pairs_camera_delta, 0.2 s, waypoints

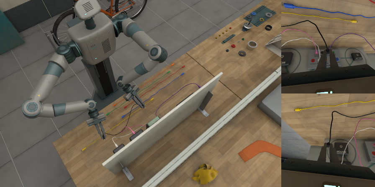R -268 307 1366, 30 91 30, 91 -36 18, 12. L 14 96 1491, 59 70 41, 59 -71 38, 12. Base. Camera 2341, -3 -48 -88

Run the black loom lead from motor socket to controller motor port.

R: position x=+42 y=-34 z=-1 rotation rx=-0.2 ry=-4.6 rz=-8.5 grip=-12 | L: position x=+6 y=+1 z=-24 rotation rx=+0.3 ry=+4.3 rz=+7.7 grip=-12 | base forward=+0 left=+0 turn_left=+0.0
